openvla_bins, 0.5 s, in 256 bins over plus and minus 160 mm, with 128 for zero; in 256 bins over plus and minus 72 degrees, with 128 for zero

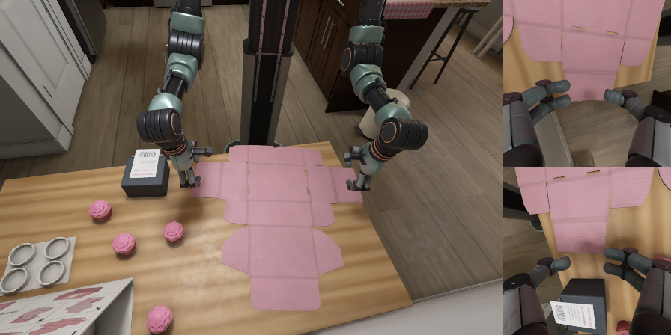R -164 9 730, 12 41 90, 1 91 -42, 43, tips 0 -31 129, 12 30 131, -12 30 131. L 301 22 761, -16 41 90, 0 -91 42, 44, tips 0 31 130, 12 -30 131, -12 -30 131. Base. Camera 1506, 6 -58 -81

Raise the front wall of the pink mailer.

127 128 128 128 128 128 87 128 128 128 128 128 128 128 128 128 127 127 128 128 128 128 90 128 128 128 128 128 128 128 128 128 133 153 126
